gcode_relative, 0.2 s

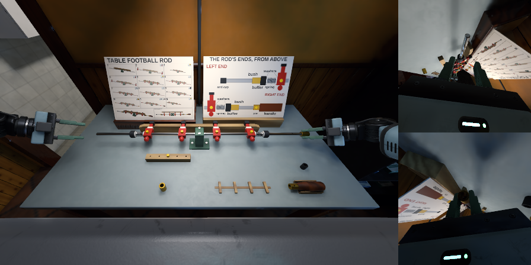R 536 -496 976, 43 70 -56, -80 1 -61, 21. L 493 484 1041, 42 -71 -57, 81 0 59, 44. Base. Head 0 46. Camera 112 0 1429, 69 0 -72, 0 -100 0

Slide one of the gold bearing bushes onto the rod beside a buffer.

T1 G91 G1 X-0.2 Y0.3 Z0.1 A0.0 B0.0 C0.0 S0.0
